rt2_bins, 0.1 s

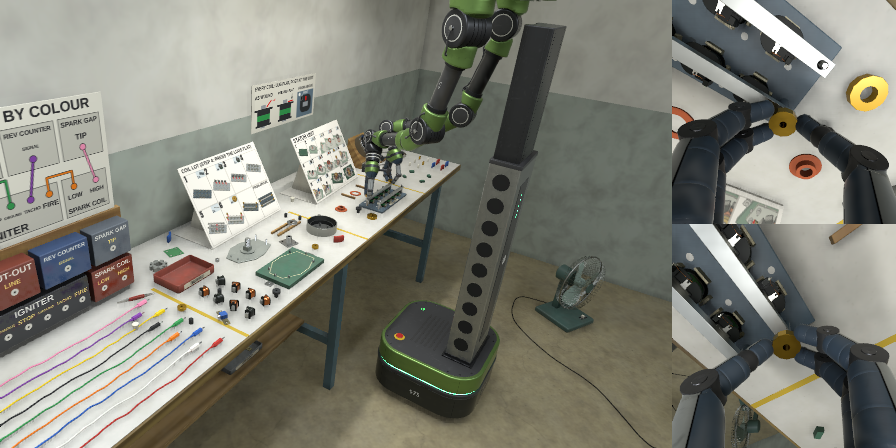R 427 -148 66, 1 -2 -100, 90 -44 1, 17, tips 0 -17 145, 12 17 146, -12 16 146. L 422 84 66, 0 -1 -100, -50 86 -1, 18, tips 0 18 145, 12 -17 145, -12 -16 146. Base. Camera -472 1907 914, 44 -78 -45, -84 -53 9

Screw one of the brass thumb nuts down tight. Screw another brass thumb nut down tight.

0 129 129 128 128 128 83 251 128 128 128 128 128 128 128 128 128 129 128 129 129 126 84 249 128 128 128 128 128 128 128 128 128 128 128 128
